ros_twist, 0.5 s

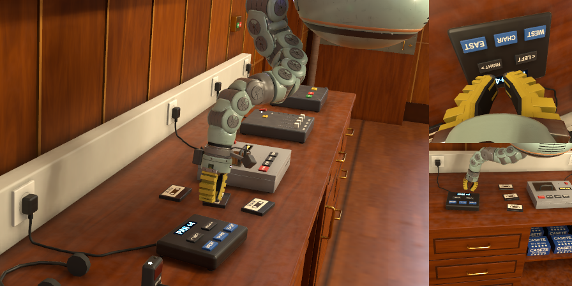R 269 289 118, 3 21 -98, 14 97 21, 11. Camera -73 1672 659, 23 -93 -28, -96 -27 9

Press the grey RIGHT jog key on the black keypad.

twist: {linear: {x: -0.006, y: -0.041, z: 0.110}, angular: {x: 0.00, y: 0.01, z: 0.00}}
gripper: {position: 0.074}
